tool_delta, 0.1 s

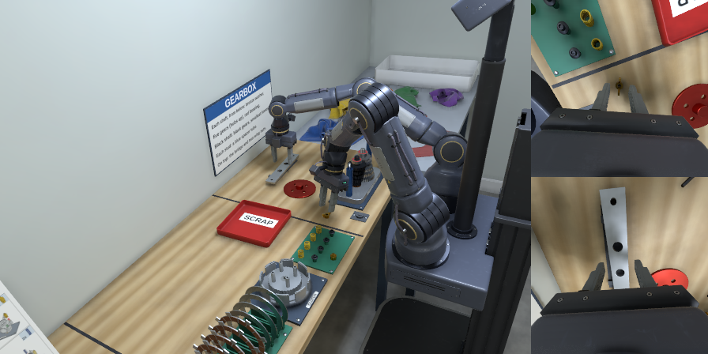R -2 807 1458, 0 100 0, 89 0 -46, 54. L 131 812 1139, -17 98 -12, -58 0 82, 34. Base. Camera 860, -4 52 86, 100 9 0

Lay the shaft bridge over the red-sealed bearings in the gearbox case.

R500500511 L497500510 B500500500
